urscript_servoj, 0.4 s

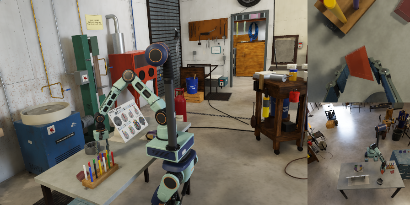R joints 5 41 34 110 -40 37 -95, 477 172 63, 6 1 -100, 53 85 4, 55. Torso joints 391. Base. Camera -668 1241 850, 51 -81 -28, -86 -51 -8
servoj([0.0936, 0.7232, 0.5926, 1.9233, -0.6920, 0.6408, -1.6515])
rq_move(153)
set_torso([0.391])
set_base([0.000, 0.000, 0.0000])

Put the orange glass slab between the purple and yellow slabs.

servoj([0.1654, 0.4277, 0.4083, 2.2623, -0.6837, 0.2997, -1.2744])
rq_move(173)
set_base([0.000, 0.000, -0.0001])
